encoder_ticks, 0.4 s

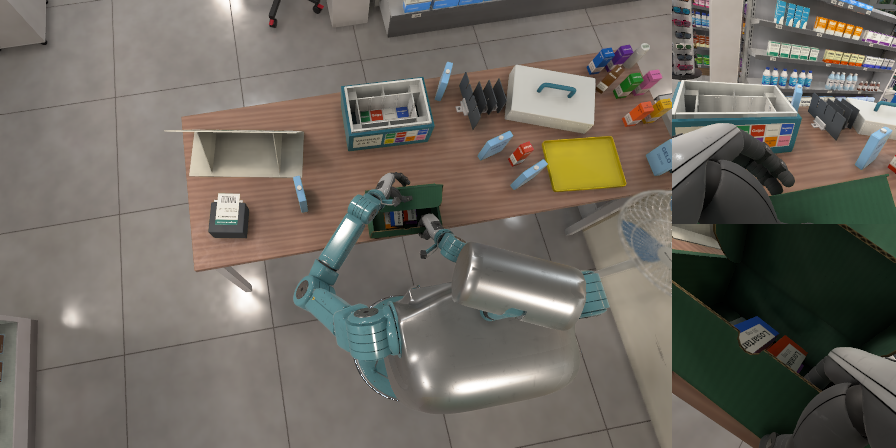R joints 5 16 -48 100 -19 -57 63, 379 -53 796, 9 17 -98, 100 -4 9, 2, tips 15 33 124, 20 47 124, 5 53 123. L joints 28 25 -40 103 46 -50 56, 469 6 981, -13 -76 -63, -99 8 10, 40, tips 19 -20 124, 21 -74 125, 4 -75 124. Torso joints 403. Base. Camera 4 325 2278, 29 -6 -96, -18 -98 0
2107,2228,1502,3186,1831,1394,2769,2,15,33,124,20,47,124,5,53,123,2371,2330,1588,3216,2572,1478,2689,40,19,-20,124,21,-74,125,4,-75,124,403,0,0,2048

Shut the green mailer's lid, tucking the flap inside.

2105,2224,1496,3195,1827,1369,2784,2,15,31,124,20,49,124,5,55,123,2370,2328,1586,3210,2568,1482,2686,37,16,-23,123,21,-74,125,4,-75,124,403,0,0,2048
